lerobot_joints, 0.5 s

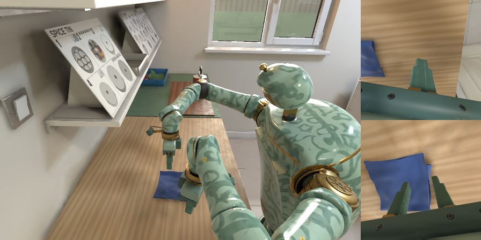R joints 119 30 -98 101 -111 99 40, 541 -98 69, 1 6 -100, 0 -100 -6, 40. L joints 126 50 -91 127 135 -111 94, 461 185 132, 13 0 -99, 34 94 4, 0. Torso joints 153. Base. Camera 480 656 676, 3 -88 -47, -100 -4 2
{"right_j1.pos": 118.8, "right_j2.pos": 29.6, "right_j3.pos": -98.1, "right_j4.pos": 100.6, "right_j5.pos": -110.9, "right_j6.pos": 98.6, "right_j7.pos": 39.9, "right_grip.pos": 36, "left_j1.pos": 125.7, "left_j2.pos": 49.8, "left_j3.pos": -90.7, "left_j4.pos": 127.5, "left_j5.pos": 135.2, "left_j6.pos": -111.4, "left_j7.pos": 94.2, "left_grip.pos": 0, "t1.pos": 152.9, "forward.pos": 0.0, "left.pos": 0.0, "turn_left.pos": 0.0}

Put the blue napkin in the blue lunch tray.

{"right_j1.pos": 118.5, "right_j2.pos": 30.5, "right_j3.pos": -97.8, "right_j4.pos": 102.4, "right_j5.pos": -111.1, "right_j6.pos": 98.5, "right_j7.pos": 41.6, "right_grip.pos": 36, "left_j1.pos": 125.7, "left_j2.pos": 49.7, "left_j3.pos": -90.8, "left_j4.pos": 127.5, "left_j5.pos": 135.2, "left_j6.pos": -111.4, "left_j7.pos": 94.2, "left_grip.pos": 0, "t1.pos": 152.9, "forward.pos": 0.1, "left.pos": 0.2, "turn_left.pos": 0.0}
